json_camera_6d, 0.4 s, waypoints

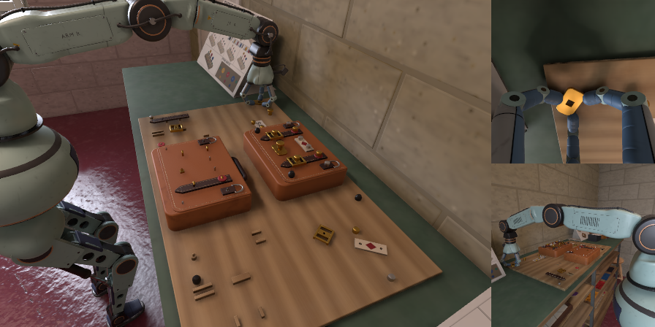R 49 -217 1055, -2 77 63, -21 61 -76, 33, tips 0 -25 132, 21 12 132, -21 12 132. Base. Camera 503, 3 -78 -63
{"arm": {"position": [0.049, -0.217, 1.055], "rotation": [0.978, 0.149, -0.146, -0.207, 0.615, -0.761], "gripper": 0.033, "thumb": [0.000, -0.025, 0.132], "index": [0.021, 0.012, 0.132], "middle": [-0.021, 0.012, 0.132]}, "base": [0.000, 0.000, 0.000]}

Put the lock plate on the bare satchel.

{"arm": {"position": [0.041, -0.220, 1.026], "rotation": [0.993, 0.095, -0.072, -0.116, 0.623, -0.774], "gripper": 0.017, "thumb": [0.000, -0.019, 0.130], "index": [0.013, 0.007, 0.128], "middle": [-0.013, 0.007, 0.128]}, "base": [0.000, 0.000, 0.000]}
